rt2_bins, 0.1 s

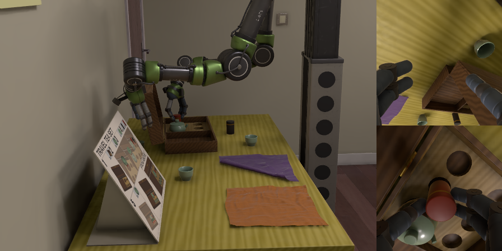R 486 -161 73, 0 0 -100, -63 -77 0, 28, tips 0 -22 145, 12 22 146, -12 22 146. L 561 257 171, -13 -28 -95, 52 -83 18, 68, tips 0 43 145, 12 -42 147, -12 -41 146. Base. Camera 236 1889 619, 9 -96 -27, -100 -9 -3

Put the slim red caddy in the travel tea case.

0 128 128 125 128 128 128 229 128 128 128 128 128 128 128 128 128 128 128 128 128 128 128 119 128 128 128 128 128 128 128 128 128 128 128 128
